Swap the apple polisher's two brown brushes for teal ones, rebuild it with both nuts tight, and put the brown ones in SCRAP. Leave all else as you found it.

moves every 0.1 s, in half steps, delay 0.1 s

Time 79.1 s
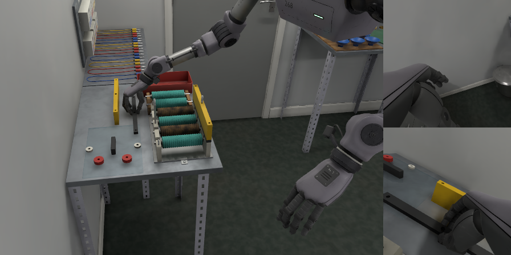C535 R440704568502597475403495476014t515531624i522560625m505559625r488558622l470559609e535622591 L567647384500600500588500548096t515512623i526395624m505394625r484394622l460398603e670584399

Ri500501500m500501500r500501500l500502500
Rt500500499i500501500m500501500r500502500
Rt500498500i500503500m500503500r500504500l499503500
Rt500494500i501507500m500507500r499507500l498507500
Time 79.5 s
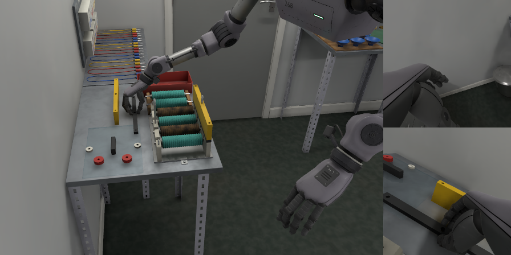C535 R440704568502597475403495476017t516529624i522562625m505561625r488560622l469560609e535622591 L567647384500600500588500548096t515512623i526395624m505394625r484394622l460398603e670584399

Rt500492500i501509500m500510500r499511500l498510501
Rt500491500i501511500m500511500r499511500l498512501
Rt500492500i501508500m500509500r499510500l498510500
hold
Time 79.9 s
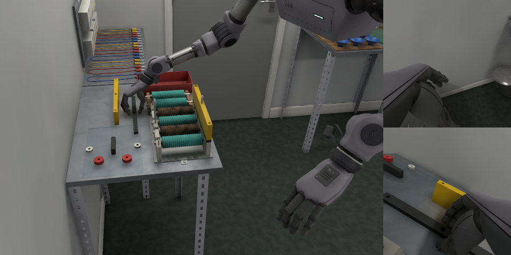C535 R440704568502597475403495476037t515521624i523573625m505573625r487572622l467573610e535622591 L567647384500600500588500548096t515512623i526395624m505394625r484394622l460398603e670584399

Ri500502500
Rl500501500
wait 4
R500498500
R500484500
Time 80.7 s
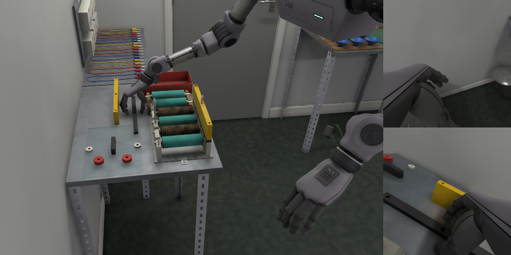C535 R440704568502597475403495476045t515517624i523576625m505576625r487576622l466577609e535622591 L567647384500600500588500548096t515512623i526395624m505394625r484394622l460398603e670584399

R502466499
R510446497502492501500
R520434491504482501500
R532440481505472503500
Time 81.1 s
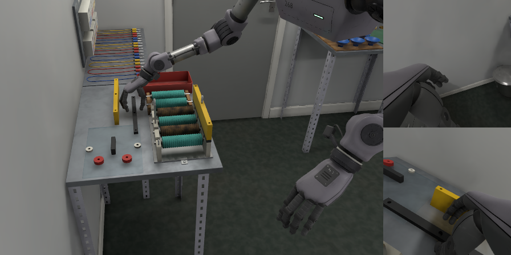C535 R442696568502597476404495473045t515517624i523576625m505576625r487577622l466577609e539619598 L567647384500600500588500548096t515512623i526395624m505394625r484394622l460398603e670584399

R541452475505466505500
R545462474507462504500
R545462476507462502500
R545462474507462502500
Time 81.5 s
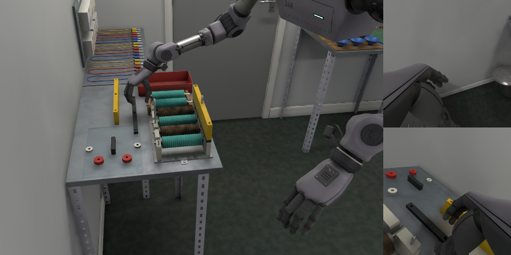C535 R450686563504598482413495450045t515517624i523576625m505576625r487577622l466577609e543615607 L567647384500600500588500548096t515512623i526395624m505394625r484394622l460398603e670584399

R545462474507460504500
R545462474507460504500
R545462476507462502500
R547462475507462502500
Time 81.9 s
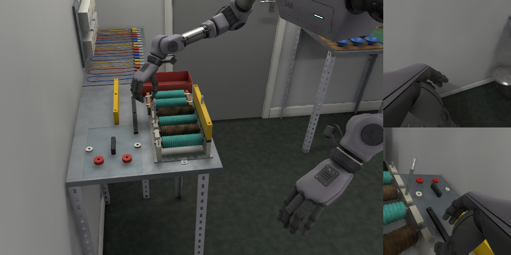C535 R459678558505599489430496428045t515517624i523576625m505576625r487577622l466577609e545609614 L567647384500600500588500548096t515512623i526395624m505394625r484394622l460398603e670584399

R545464476507462504500
R547462473507460504500
R547462473507462502500
R550462470505462503500
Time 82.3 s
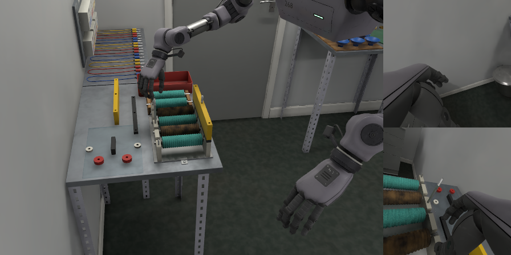C535 R469670553504600496452498412045t515517624i523576625m505576625r487577622l466577609e544604619 L567647384500600500588500548096t515512623i526395624m505394625r484394622l460398603e670584399

R555464465502460501500
R562468455498460499500
R564474446493462498500
R562492438491462496500
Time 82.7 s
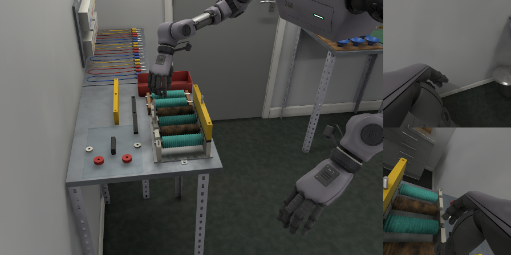C535 R481663545504600498478499402045t515517624i523576625m505576625r487577622l466577609e545602620 L567647384500600500588500548096t515512623i526395624m505394625r484394622l460398603e670584399

R551514435489464497500
R533542427489466497500
R520564426488468495500
R511574433488472495500
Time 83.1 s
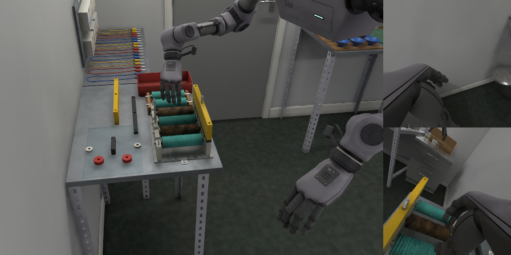C535 R490668531507599492503492400045t515517624i523576625m505576625r487577622l466577609e551621600 L567648384500600500588500548096t515512623i526395624m505394625r484394622l460398603e670584399

R507574448491478496500
R505560472496488499500
R501542487
R499522498
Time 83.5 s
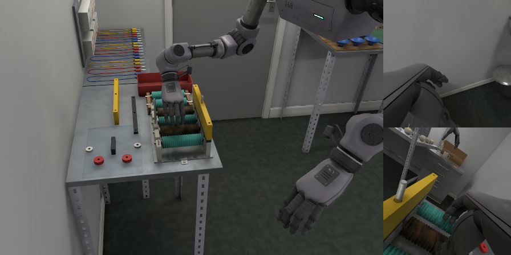C535 R492682522510599487516486402045t515517624i523576625m505576625r487577622l466577609e552629585 L567647383500600500588500548096t515512623i526395624m505394625r484394622l460398603e670584399

R498508501500500500500
hold
R501500502
R500502500
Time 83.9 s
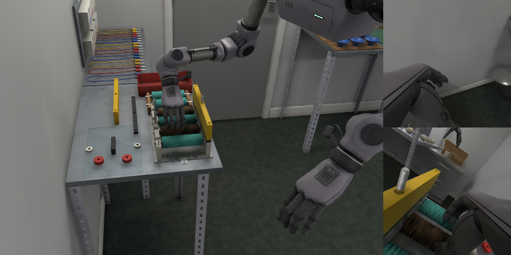C535 R491684522510599487517486402045t515517624i523576625m505576625r487577622l466577609e552629584 L567647384500600500588500548096t515512623i526395624m505394625r484394622l460398603e670584399

R500510500
R500520500
R502532501
R501540502
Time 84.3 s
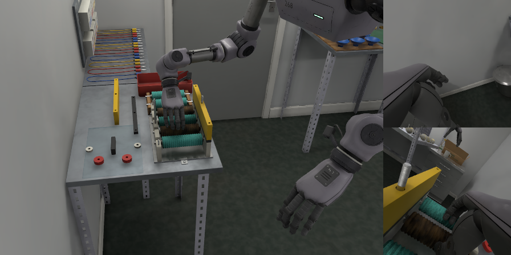C535 R491687522510599487516486402045t515517624i523576625m505576625r487577622l466577609e552629583 L567647384500600500588500548096t515512623i526395624m505394625r484394622l460398603e670584399

R500536500
R499526498
R500514500
Rt500501500
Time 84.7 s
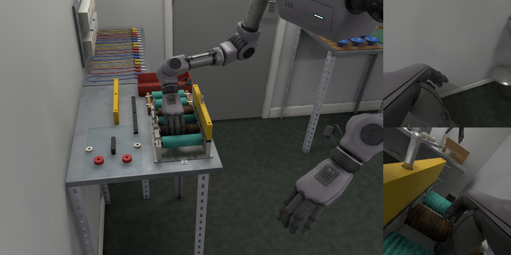C535 R491693522510599487516486402043t516517624i523576625m505575625r487577622l466577609e552630580 L567647384500600500588500548096t515512623i526395624m505394625r484394622l460398603e670584399

Rt499500500m500502500
Rt499499500
Rt499499500i500498500m500501500r500498500l500498500
Ri500495500r500495500l501495500
Rl501495500
Rt500504500i500498500m500500501r500499500l501496500
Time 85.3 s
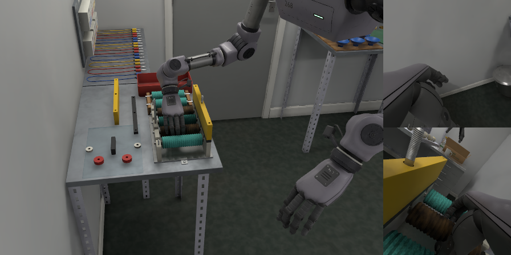C535 R491693522510599487516486402042t515518624i523574626m505575625r487574622l466574609e552630580 L567647384500600500588500548096t515512623i526395624m505394625r484394622l460398603e670584399

Rt501515498i500495499m500498500r500499500
Rt501524495i499491498m500496499r500498499
Rt502525493i499488497m500494498r500497499
Rt502526493i499487497m500493498l500498500
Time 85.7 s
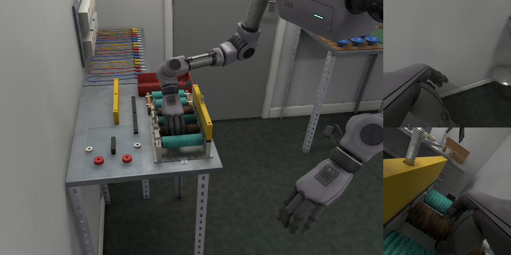C535 R491693522510599488517486402039t515520624i523574625m505574625r487575621l467572609e552630580 L567647384500600500588500548096t515512623i526395624m505394625r484394622l460398603e670584399

hold
Rt502525494
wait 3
R502494499500500506500
R502488499499500513500
R504480501496500518500
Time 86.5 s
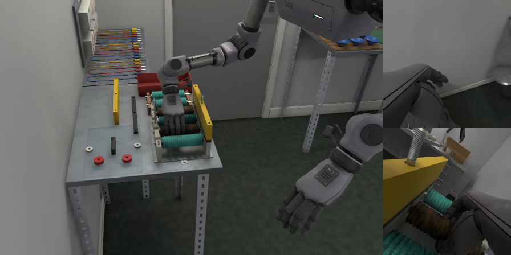C535 R492692522506599487517487402039t515520624i523574625m505574625r487575621l467572609e554630581 L567647384500600500588500548096t515512623i526395624m505394625r484394622l460398603e670584399

R502474501495500520500
R504470501495498522500
R502472499496498524500
R493476498497500519500
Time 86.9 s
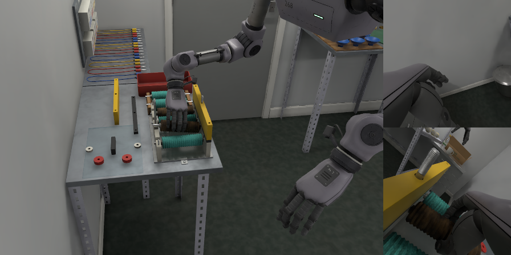C535 R492687522491598484520487403039t515520624i523574625m505574625r487574621l467572609e560629586 L567647384500600500588500548096t515512623i526395624m505394625r484394622l460398603e670584399

R481476497498500515500
R467466494498500509500
R463452493
R474424495
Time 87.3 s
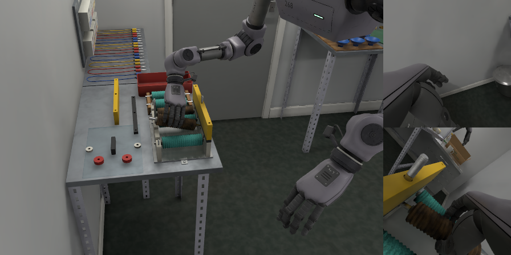C535 R486681521484597483521487403039t516520624i523574625m505574625r487574621l467572609e557628588 L567647384500600500588500548096t515512623i526395624m505394625r484394622l460398603e670584399

R485400498
R494392510506500500500
R492402523515504502500
R489438538523506502500
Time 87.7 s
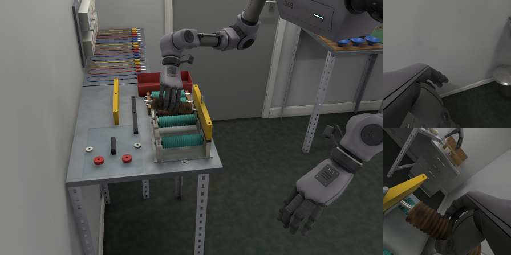C535 R484660523483598488520492402039t516520624i523574625m505574625r487574621l467572609e551623596 L567647384500600500588500548096t515512623i526395624m505394625r484394622l460398603e670584399

R487474553532508502500
R486500566538510502500
R484510572538510502500
R482524588533508500500
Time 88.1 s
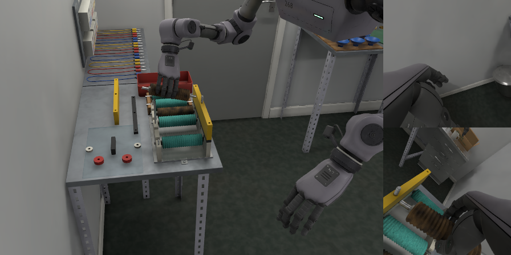C535 R481658537482597513514516402039t516520624i523574625m505574625r487574621l467572609e548621599 L567647383500600500588500548096t515512623i526395624m505394625r484394622l460398603e670584399

R480536598524504496500
R480546603517502493500
R480548603513502493500
R480548605508502492500
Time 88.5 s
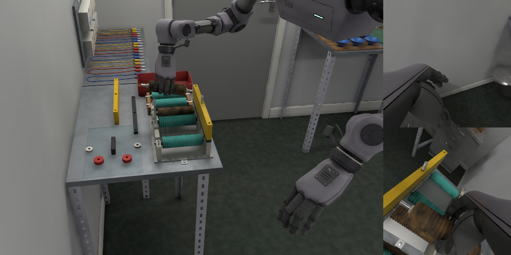C535 R477667557486595527513528405039t516520624i523574625m505574625r487574621l467572609e544610613 L567647384500600500588500548096t515512623i526395624m505394625r484394622l460398603e670584399

R483542608506502492500
R483534608506500492500
R485528607506500492500
R486522611504500493500
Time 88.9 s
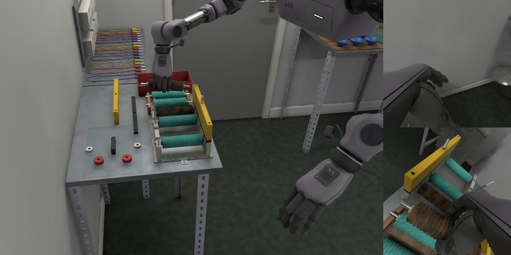C535 R474674580492595531514532406039t516520624i523574625m505574625r487574621l467572609e539595623 L567647383500600500588500548096t515512623i526395624m505394625r484394622l460398603e670584399

R486518613505500495500
R486516613505500495500
R488516611505500495500
R488514613502500493500
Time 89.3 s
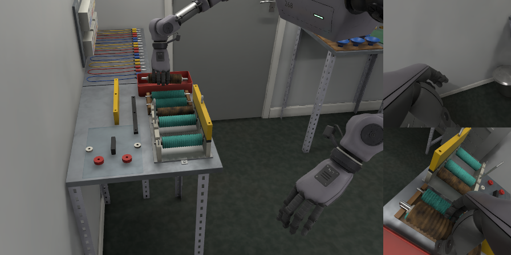C535 R472678603496594534515534407039t516520624i523574625m505574625r487574621l467572609e534585628 L567647384500600500588500548096t515512623i526395624m505394625r484394622l460398603e670584399

R488512611502498493500
R487512607505498495500
R489512592505500495500
R492510570
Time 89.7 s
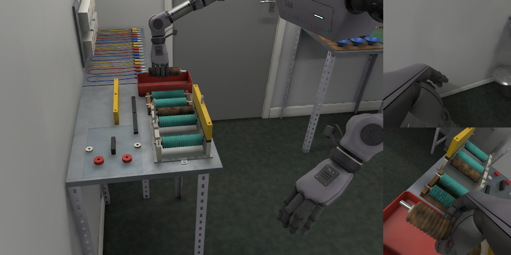C535 R469681625500594535517535408039t516520624i523574625m505574625r487574621l467572609e531587625 L567647384500600500588500548096t515512623i526395624m505394625r484394622l460398603e670584399

R494506549503500497500
R498502525
hold
hold
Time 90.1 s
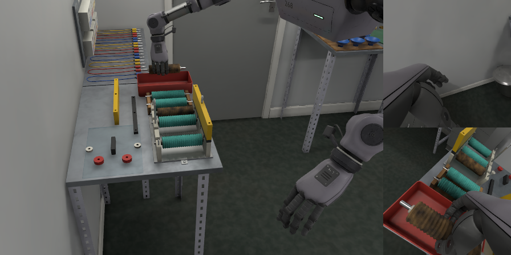C535 R469682632501593536518535408039t516520624i523574625m505574625r487574621l467572609e530590623 L567647384500600500588500548096t515512623i526395624m505394625r484394622l460398603e670584399

R498500499
hold
hold
R499510502
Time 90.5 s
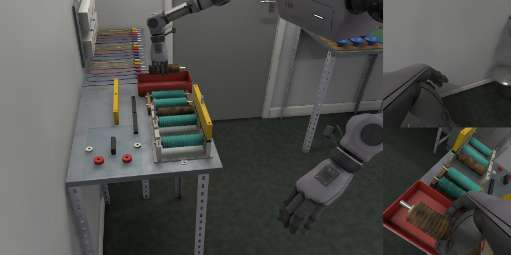C535 R469682632501593536518536408039t516520624i523574625m505574625r487574621l467572609e530590623 L567647383500600500588500548096t515512623i526395624m505394625r484394622l460398603e670584399

R495524503
R494546502499500498500
R494556502
R498558499
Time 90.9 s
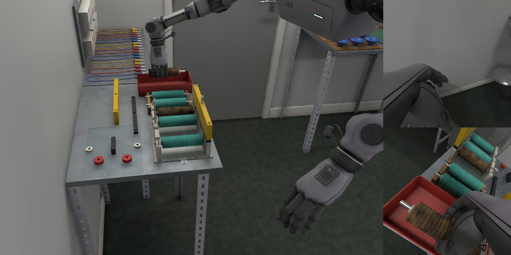C535 R468691632502593536518535408039t516520624i523574625m505574625r487574621l467572609e526599614 L567647384500600500588500548096t515512623i526395624m505394625r484394622l460398603e670584399

R498550501
R498540501
R498528501
R500514500
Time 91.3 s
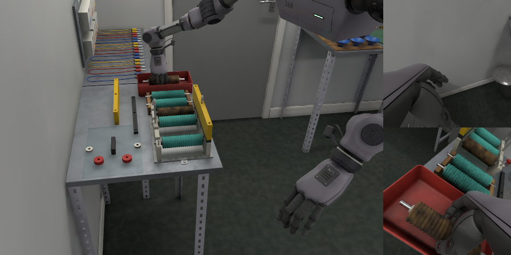C535 R468699632502593536518535408039t516520624i523574625m505574625r487574621l467572609e519604604 L567647383500600500588500548096t515512623i526395624m505394625r484394622l460398603e670584399

R500504500
Rt500525493r500498500l500498500
hold
R498500501t500519496i500490499m500495499l500499500
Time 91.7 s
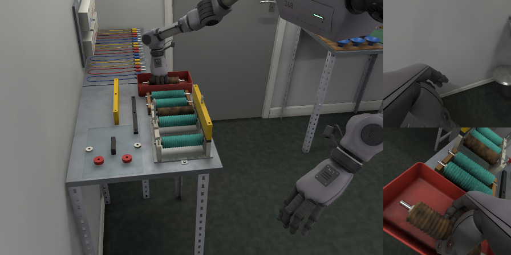C535 R468700632502593536518535408039t515520624i523574625m505574625r487575622l467572609e518605603 L567647384500600500588500548096t515512623i526395624m505394625r484394622l460398603e670584399

Rt501507499i500497500m500498500r500499500
Rt501500500i500501500m500501500r500500499l500501500
Rt500499500r500501500
Rl500501500
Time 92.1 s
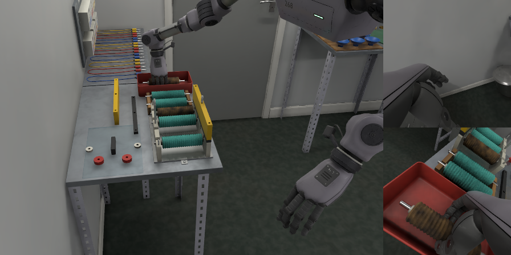C535 R468700632502593536518535408042t516518625i523576626m505576625r487575621l467572609e518605602 L567647384500600500588500548096t515512623i526395624m505394625r484394622l460398603e670584399

Rt500499500i500501500m500501500r500501500l500502500
Rt500499500m500502500r500501500
Rt500499500i500501500
Rm500501500l500501500
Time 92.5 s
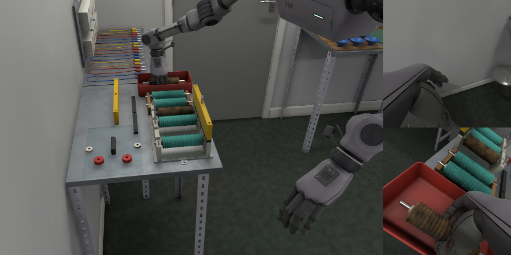C535 R468700632502593536518535408045t516517625i523577626m505578625r487577621l466574609e518605602 L567647384500600500588500548096t515512623i526395624m505394625r484394622l460398603e670584399

Rm500499500
R500498500m500498500
R501484502
R501468502500502500500
R501446504
R499428498t500499500i500499500l499502500
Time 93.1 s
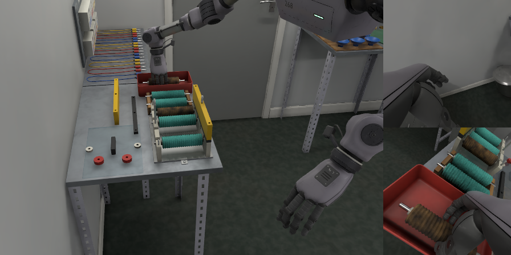C535 R468696632502593537517536408044t515517625i523577626m505576625r487577621l466575609e524602610 L567648384500600500588500548096t515512623i526395624m505394625r484394622l460398603e670584399

R502416485494500500500
R507418465489500499500m500501500
R514448436481502497500t499500500l500501500
R518482412474502495500
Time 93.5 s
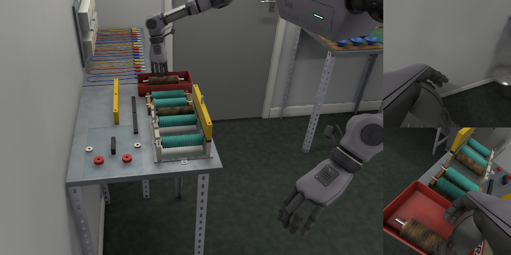C535 R469680628502594533518532407045t515516625i523576626m505576625r487577621l466577609e530587625 L567648384500600500588500548096t515512623i526395624m505394625r484394622l460398603e670584399

R521502399469502494500t500501500
R520504402472502495500
R520506404472504495500
R522506403472504495500
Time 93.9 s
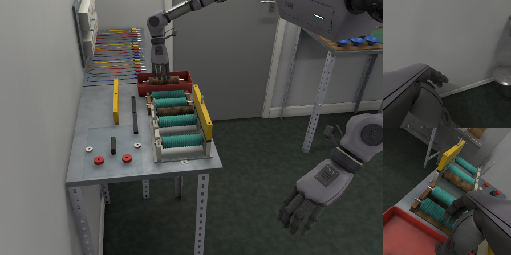C535 R473680607506599514517513402044t515517625i523576626m505577625r487577621l466577609e532588625 L567647384500600500588500548096t515512623i526395624m505394625r484394622l460398603e670584399

R521506401470502496500
R520508404472502495500
R517522417476502496500
R512536437481502497500
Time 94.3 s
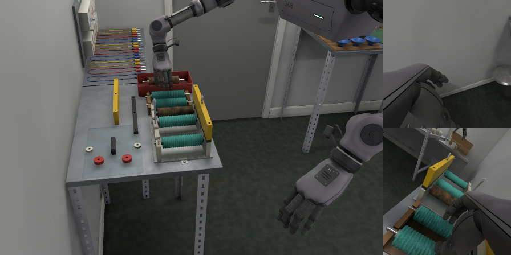C535 R477681587509599495515493401044t515517625i523576626m505577625r487577621l466577609e534595621 L567647384500600500588500548096t515512623i526395624m505394625r484394622l460398603e670584399

R507540463
R502532485496500499500
R499518498
hold
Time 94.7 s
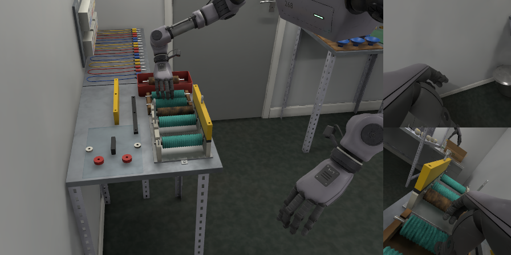C535 R478688580511599487515486402044t515517625i523576626m505577625r487577621l466577609e535603615 L567647384500600500588500548096t515512623i526395624m505394625r484394622l460398603e670584399

hold
R500500500
R500502500
R500510500
R499520498500498500500
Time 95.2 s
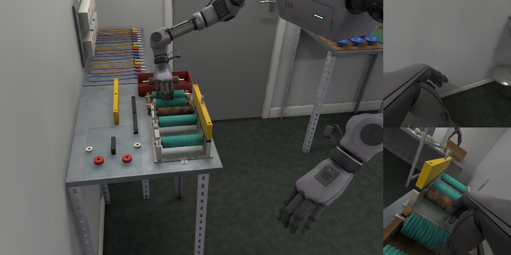C535 R478690580511599488515486402044t515517625i523576626m505577625r487577621l466577609e535604615 L567648384500600500588500548096t515512623i526395624m505394625r484394622l460398603e670584399

R499532498
R499540498501498502500
R500536500501498502500
R502528499
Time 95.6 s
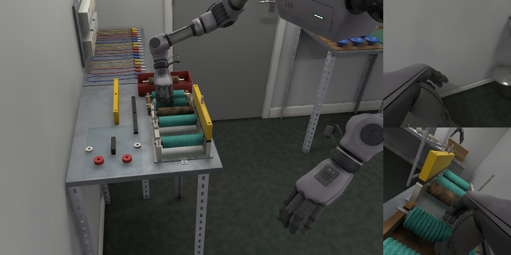C535 R478697579510599488516486402045t515517625i523576626m505577625r487577621l466577609e534610608 L567647384500600500588500548096t515512623i526395624m505394625r484394622l460398603e670584399

R500514500
hold
R500500500
hold
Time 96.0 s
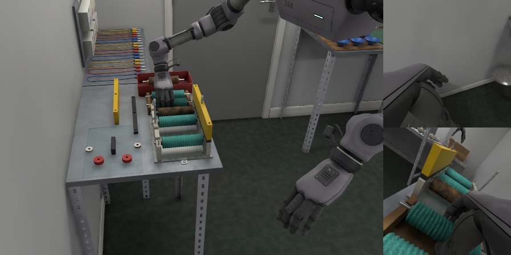C535 R478698579510599488517486402044t515517625i523576626m505577625r487577621l466577609e533611607 L567647384500600500588500548096t515512623i526395624m505394625r484394622l460398603e670584399

hold
hold
hold
Ri500499500
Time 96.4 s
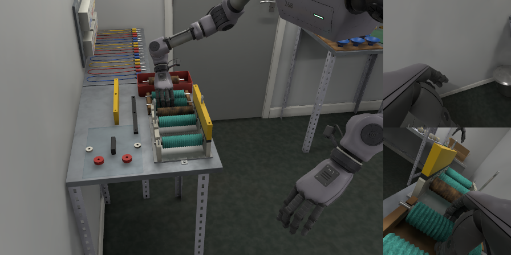C535 R478698579510599488517486402044t515517625i523576626m505577625r487577621l466577609e533611607 L567647384500600500588500548096t515512623i526395624m505394625r484394622l460398603e670584399

Rt500504500i500496500m500496500r500496500l501496500
Rt500505500i499494500m500495500r500495500l501495500
Rt500501500i500499500m500495500l501495500
Rt500507499i500497499m500499500r500499500l501496500
Rt501517497i499493498m500498499r500499500
Rt502526493i499488497m500496498r500498500
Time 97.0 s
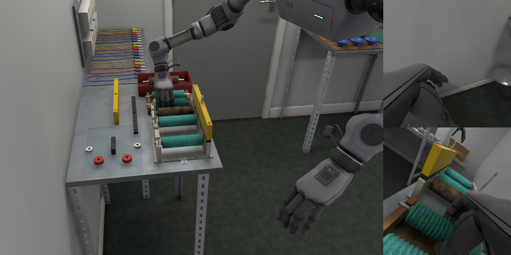C535 R478698579510599488517486402041t515518625i523574625m505574626r487574622l467571609e533611607 L567647384500600500588500548096t515512623i526395624m505394625r484394622l460398603e670584399

Rt502526493i499488497m500494498
Rt502526493i499487497m500493498r500496499
hold
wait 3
R498490501
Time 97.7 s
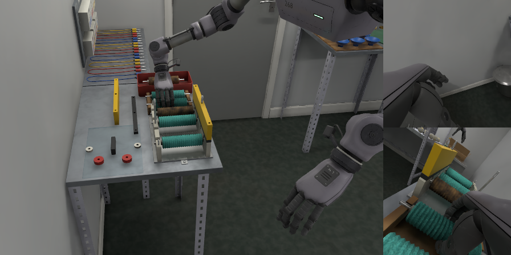C535 R479699579510599488517486402039t515520624i523573625m505574625r487574622l467571609e533611607 L567647384500600500588500548096t515512623i526395624m505394625r484394622l460398603e670584399

R498474499
R495450497502500501500
R494426493507500504500
R493422487517500508500
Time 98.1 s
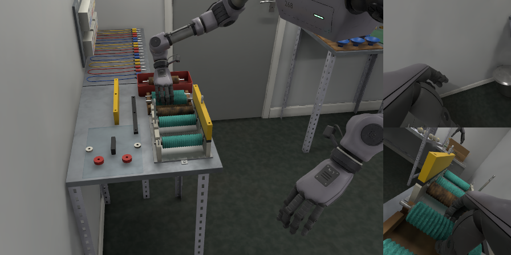C535 R478690579509599490517489402039t515520624i523573625m505574625r487574622l467571609e535605614 L567647383500600500588500548096t515512623i526395624m505394625r484394622l460398603e670584399

R494434477526500514500
R497450466531502517500
R497454457532502518500
R498450447530502519500
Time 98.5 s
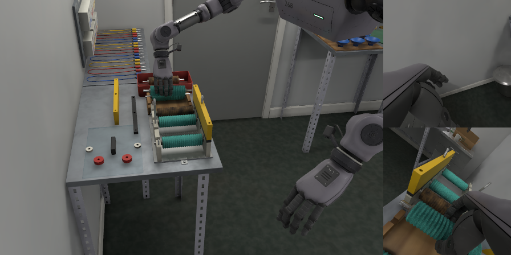C535 R476678574498599511516511402039t515520624i523573625m505574625r487574622l467571609e538597622 L567648384500600500588500548096t515512623i526395624m505394625r484394622l460398603e670584399

R502444429526502520500
R509440415517502518500
R512442406508502514500
R516446403501500510500
